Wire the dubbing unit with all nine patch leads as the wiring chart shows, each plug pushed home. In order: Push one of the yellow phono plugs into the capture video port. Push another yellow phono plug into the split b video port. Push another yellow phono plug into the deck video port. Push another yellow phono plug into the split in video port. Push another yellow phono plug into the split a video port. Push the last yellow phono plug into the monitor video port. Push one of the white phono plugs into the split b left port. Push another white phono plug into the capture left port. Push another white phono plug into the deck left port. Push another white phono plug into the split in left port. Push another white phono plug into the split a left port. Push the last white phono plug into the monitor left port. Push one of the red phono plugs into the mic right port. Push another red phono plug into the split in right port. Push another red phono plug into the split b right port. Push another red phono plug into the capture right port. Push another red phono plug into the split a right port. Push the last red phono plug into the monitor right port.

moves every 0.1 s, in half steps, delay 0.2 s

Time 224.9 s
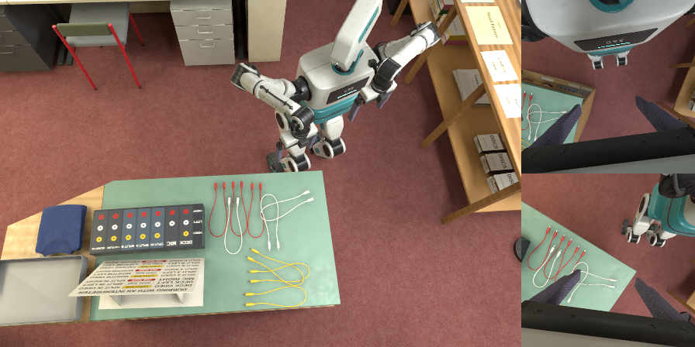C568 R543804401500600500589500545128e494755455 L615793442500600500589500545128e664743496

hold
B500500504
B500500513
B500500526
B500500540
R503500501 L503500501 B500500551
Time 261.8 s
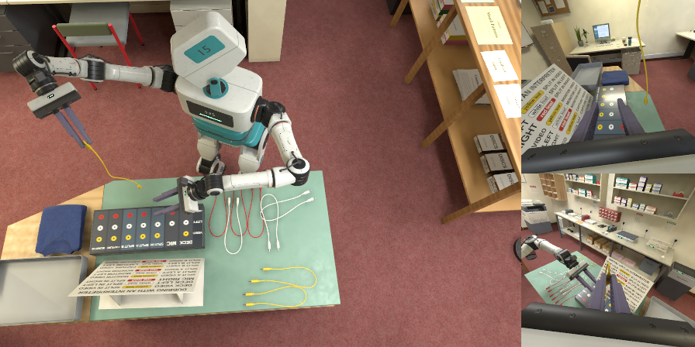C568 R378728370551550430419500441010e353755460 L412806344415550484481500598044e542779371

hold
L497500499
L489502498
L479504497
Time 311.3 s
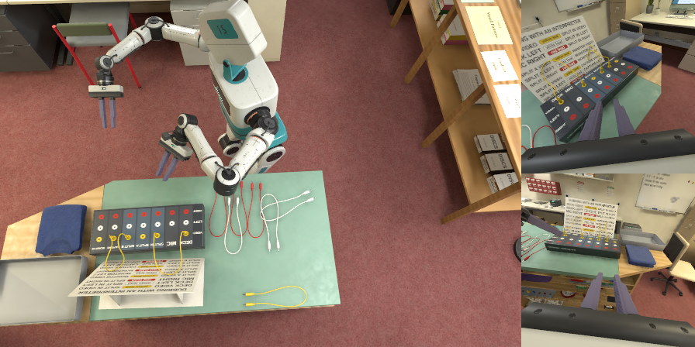C568 R347822437503549413400500496026e389801556 L412827376461566436414500551026e481774360

L555508442508464494500e538470499
L555508442509464496500e538488492
L556510444512464497500
L556510444511462498500
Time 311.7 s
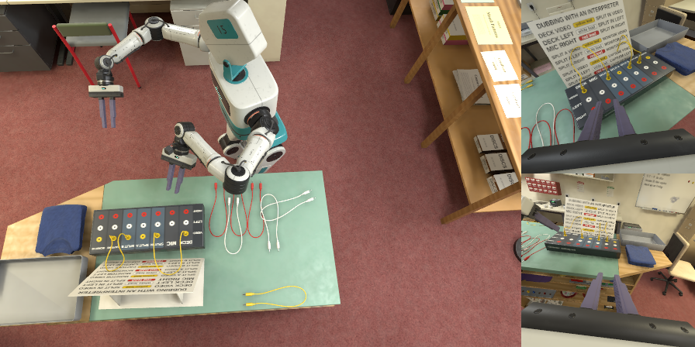C568 R347822437503549413400500496026e389801556 L425830363482573434403500526026e491769358

L555508442509464496500e536506488
L553508443511464498500e541498492
L555508445510464501500e541506490
L556508446510464501500
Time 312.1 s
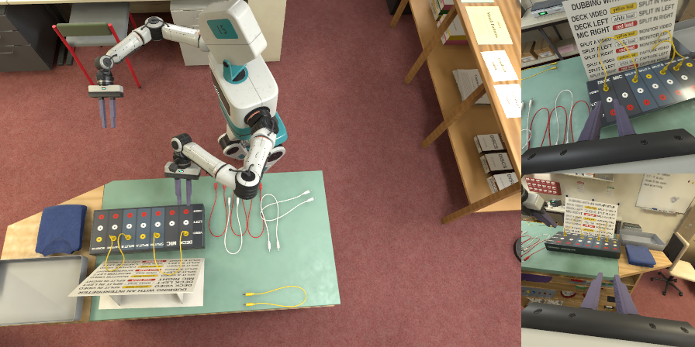C568 R347822437503549413400500496026e389802556 L437832350501578438400500498026e500771355

L554508447510464501503
L552510449511466502500
L549510451514466503500
L546510453515468504500
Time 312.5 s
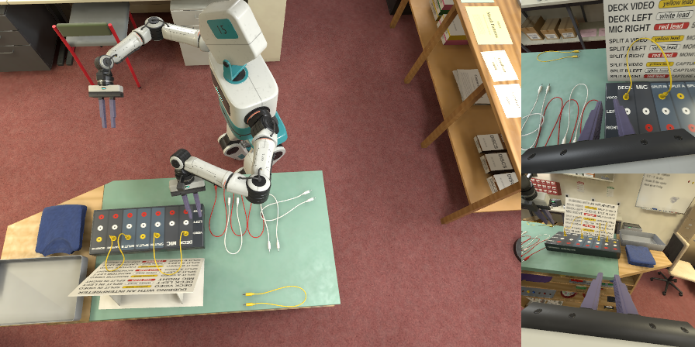C568 R347822437503549413400500496026e389801556 L448834340514583446403500474026e509776352

L542512455516468506500
L543512457518468509500
L542512458517470511500
L541512456517470511500
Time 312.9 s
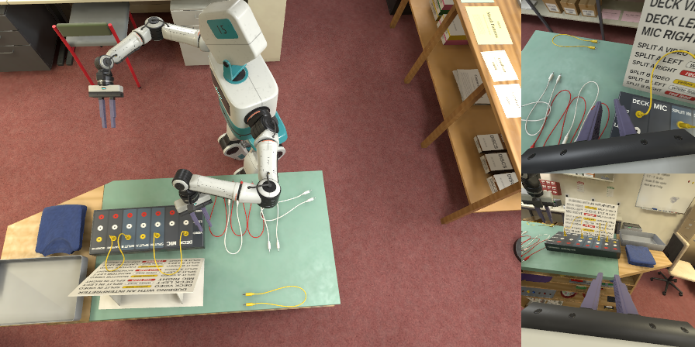C568 R347822437503549413400500496026e389801556 L459836329522591465415500448029e518782350

L539512457516470513500
L539510457514470514500
L539510457514470514500
L538510456514470514500
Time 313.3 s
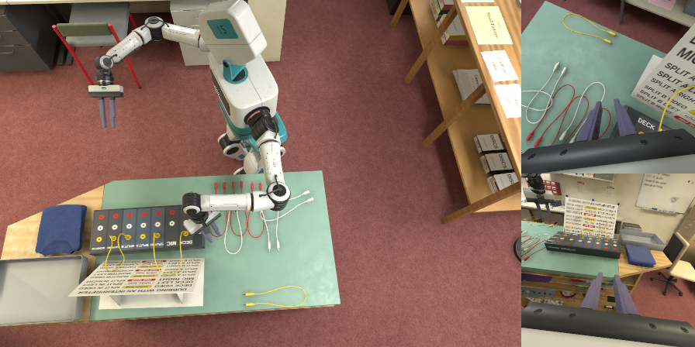C568 R347822437503549413400500496026e389801556 L467839320519596480427500431029e526788349

L538510456512470514500
L535510455510470515500
L535510455509468518500
L537510454509468518500
